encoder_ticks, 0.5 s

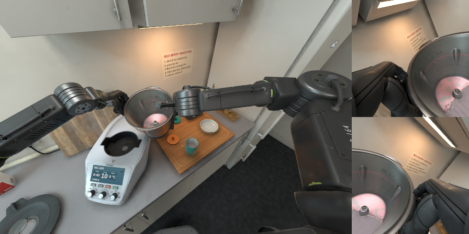R joints 104 35 -99 122 44 -80 108, 537 -47 383, 31 19 -93, 94 -18 28, 58, tips 6 3 104, 13 74 105, 2 74 106, -11 73 102, -24 72 92. L joints 72 56 -62 116 54 -60 55, 573 159 384, 23 -28 -93, -95 15 -28, 59, tips 6 -3 104, 13 -74 105, 2 -74 105, -11 -74 102, -23 -75 92. Torso joints 940. Base. Head -7 43. Camera 140 -9 705, 72 -9 -69, -12 -99 0
3232,2445,918,3435,2544,1138,3278,58,6,3,104,13,74,105,2,74,106,-11,73,102,-24,72,92,2865,2689,1342,3364,2668,1367,2669,59,6,-3,104,13,-74,105,2,-74,105,-11,-74,102,-23,-75,92,940,0,0,2048,1969,2538

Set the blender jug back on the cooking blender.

3368,2141,836,3143,2851,1271,3284,44,15,44,96,17,56,104,4,64,104,-10,68,101,-23,72,92,2915,2795,1370,3182,2984,1296,2366,44,15,-44,95,17,-54,104,4,-66,104,-10,-70,102,-23,-74,93,940,0,0,2048,1971,2538
